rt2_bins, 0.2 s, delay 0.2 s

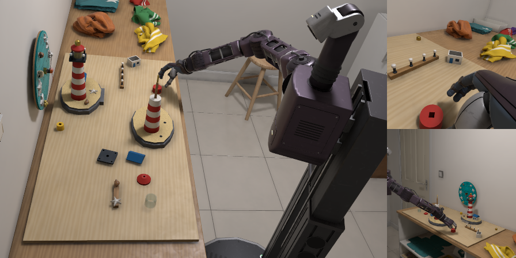R 559 -458 65, 39 31 -87, 63 -78 0, 53, tips 13 6 105, 20 72 106, 5 72 105, -9 34 56, -18 33 50. Base. Camera 269 951 1032, 7 -76 -64, -96 -22 17

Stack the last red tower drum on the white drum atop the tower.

0 131 131 117 128 128 128 104 128 130 128 128 128 128 128 127 128 128 128 128 128 128 127 128 128 128
